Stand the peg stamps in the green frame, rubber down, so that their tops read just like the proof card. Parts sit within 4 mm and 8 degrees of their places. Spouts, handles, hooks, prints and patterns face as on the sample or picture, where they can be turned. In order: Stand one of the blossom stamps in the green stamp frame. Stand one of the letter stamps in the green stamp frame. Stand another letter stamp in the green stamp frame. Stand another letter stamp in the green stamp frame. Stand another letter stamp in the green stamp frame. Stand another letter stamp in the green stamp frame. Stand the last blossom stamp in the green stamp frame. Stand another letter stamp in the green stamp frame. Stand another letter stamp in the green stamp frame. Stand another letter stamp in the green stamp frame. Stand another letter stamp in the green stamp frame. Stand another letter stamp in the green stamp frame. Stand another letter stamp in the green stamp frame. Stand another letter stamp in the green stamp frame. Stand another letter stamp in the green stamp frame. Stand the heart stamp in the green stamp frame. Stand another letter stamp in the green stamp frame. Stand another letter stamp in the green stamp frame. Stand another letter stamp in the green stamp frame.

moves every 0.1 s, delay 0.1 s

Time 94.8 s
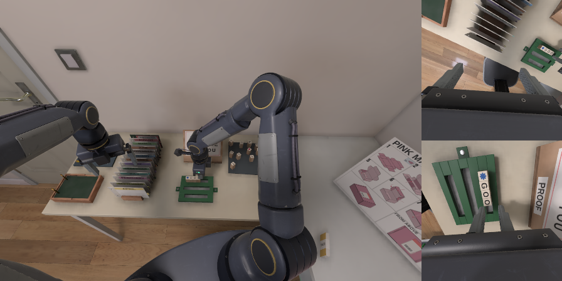C550 R492679355499600500510500600025e540560334 L422629329500600500594500534110e421537258

R546500539500517500500
R548501540500518500500e530509505
R549502540500518500500
R545503538500516500500
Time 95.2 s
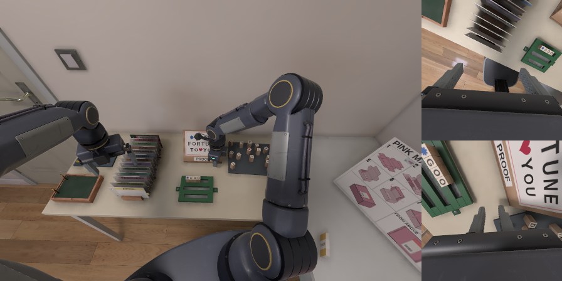C550 R511679371500600500534500594025e552563335 L421629329500600500594500534110e421537257

R540503535501514500500
R529503525501511500500
R517502513500507499500
R508501506500503499500
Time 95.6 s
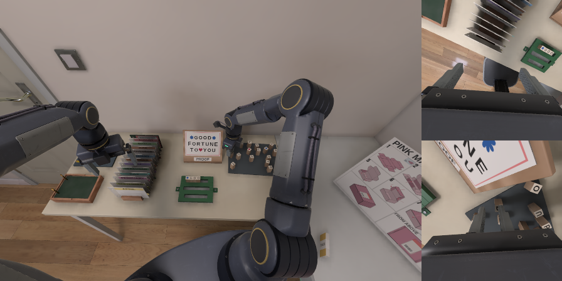C550 R526681384499600500552500586025e557567337 L421629329500600500594500534110e421537257

hold
hold
hold
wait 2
R499499498
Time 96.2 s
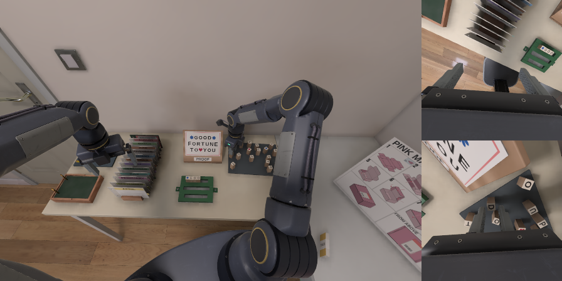C550 R527681385500600500553500585025e557568337 L421629329500600500594500534110e421537257

hold
R499499499
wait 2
R500503499
R500507499
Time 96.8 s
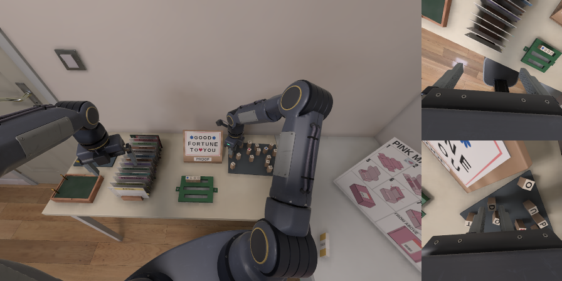C550 R527681385500600500553500585025e557568337 L421629329500600500594500534110e421537257

R501511499
R500513499
R500512499
R500508499
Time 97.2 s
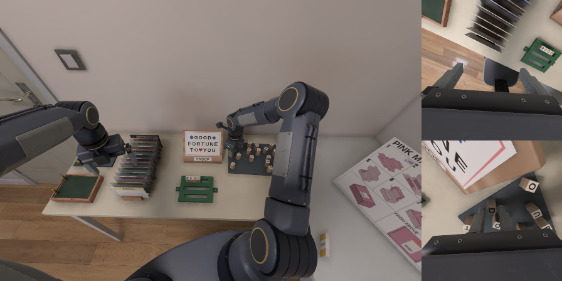C550 R527686385500600500553500585025e556571340 L421629329500600500594500534110e421537257

R500504499
hold
hold
hold
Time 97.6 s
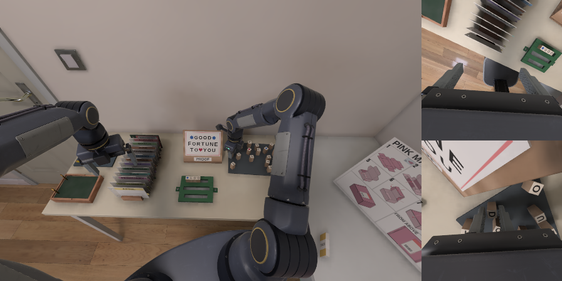C550 R527688385500600500553500585025e556572340 L421629329500600500594500534110e421537257

R500499499500499500475
hold
hold
hold
hold
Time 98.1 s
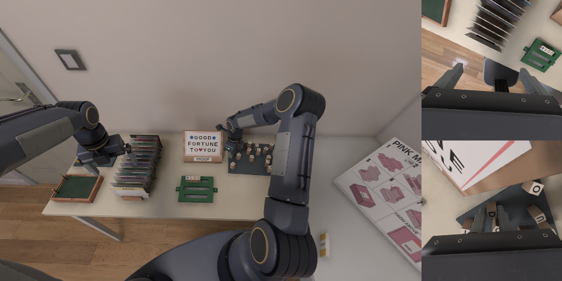C550 R527688385500600500552500586016e556572340 L421629329500600500594500534110e421537257

hold
R500495499
R500490499
R500481499
R500473499
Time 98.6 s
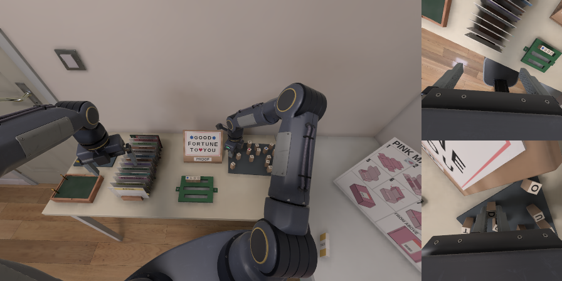C550 R527685385500600500552500585016e557569338 L421629329500600500594500534110e421537257

R496469496500499500500
R490470490500496500500
R481478480500492500500
R469486469500487500500
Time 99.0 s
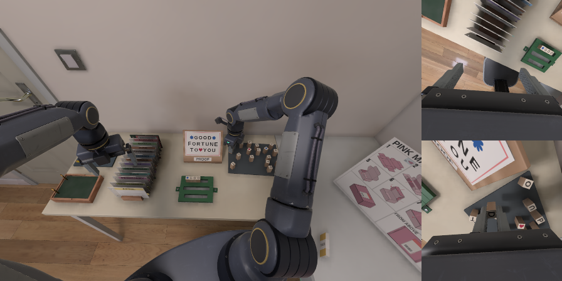C550 R524673382500600500548500587016e556561332 L421629329500600500594500534110e421537257

R461495461500484500500
R457498457500482500500
R457501456500482500500e483495498
R457503456500482500500
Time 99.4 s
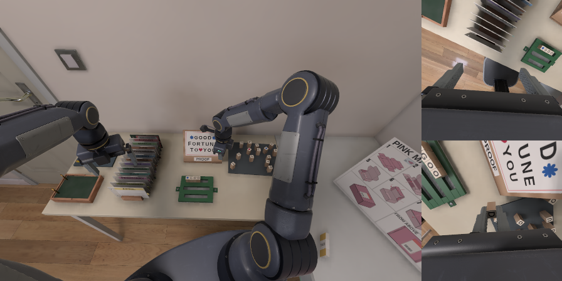C550 R508671366500600500526500597016e550557330 L422629329500600500594500534110e421537258

R461508460500484500500
R469515469500487501500
R480521479499492501500
R491523490499496500500
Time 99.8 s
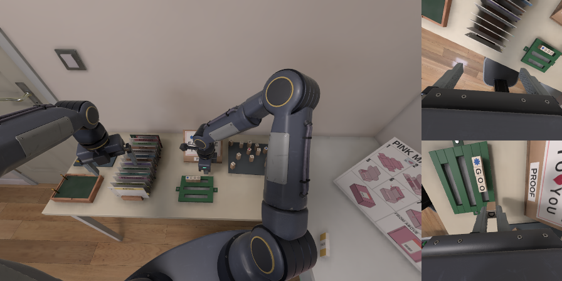C550 R493676351500600500504500600016e540559332 L422629329500600500594500534110e421537258

R497521496
R500515499
R501508499
R501503499
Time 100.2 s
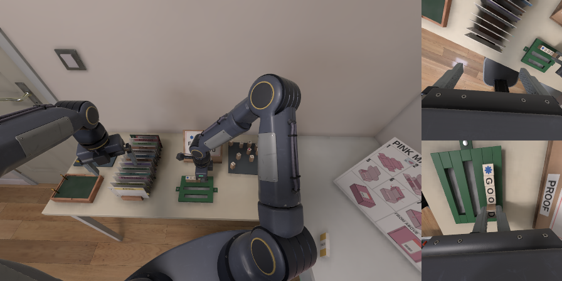C550 R491684349500600499502501600016e536563335 L422629329500600500594500534110e421537257

hold
hold
R500500500
R499502500
R499504500
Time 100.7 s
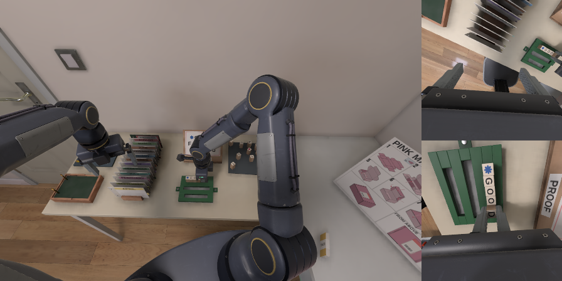C550 R491685350500600500502500600016e535563336 L422629329500600500594500534110e421537257

R499504499
R500504499
R500504499
R500504500
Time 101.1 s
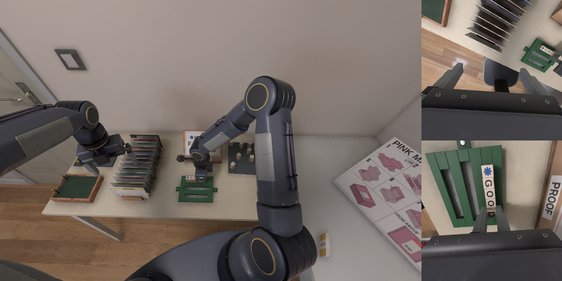C550 R491687350500600500502500600016e534564337 L422629329500600500594500534110e421537257

R499504500
R499503499
hold
hold
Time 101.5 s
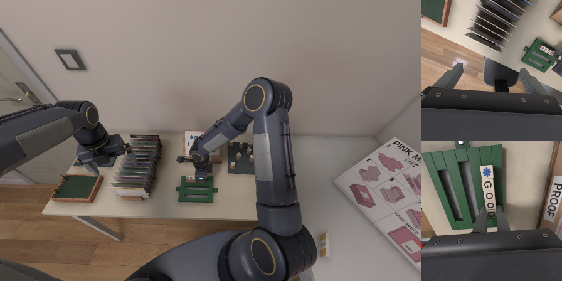C550 R491688350500600500502500600016e533565337 L422629329500600500594500534110e421537257

hold
R499500499500500501510
R500500499500500501509
hold
R500500499
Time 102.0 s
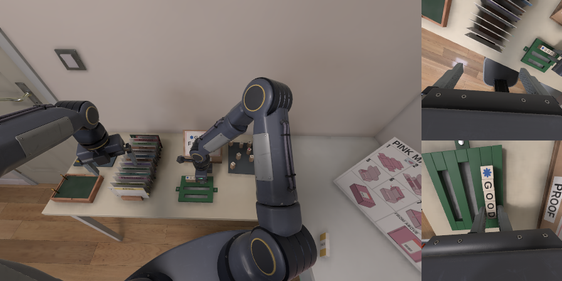C550 R490688350500600500502500600026e533565337 L422629329500600500594500534110e421537257

R500498499
R500494499
R501488499
R501483499
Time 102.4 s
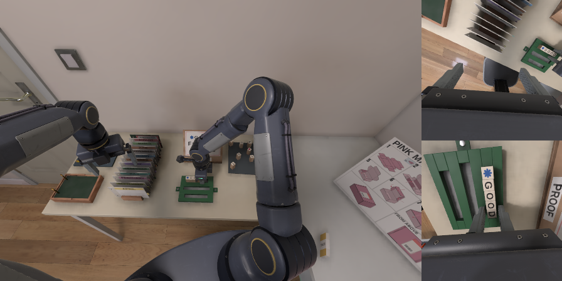C550 R490686349500600500502500600025e535564336 L422629329500600500594500534110e421537257

R504481501501503500500
R510482502500507500500
R524486506500515500500
R540492510500526500500
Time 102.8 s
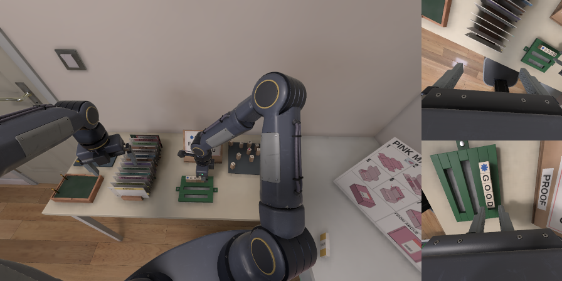C550 R495679351500600500514500599025e540559332 L422629329500600500594500534110e421537257

R552497513500535500500
R559499515500539500500
R563499516500542500500
R562499516500541500500
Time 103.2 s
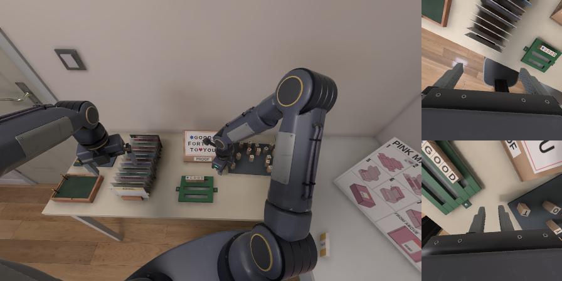C550 R519678357499600500564500576025e552555327 L421629329500600500594500534110e421537258

R562499516500541499500
R562500516500541499500
R561501516500541500500
R563502517500542500500
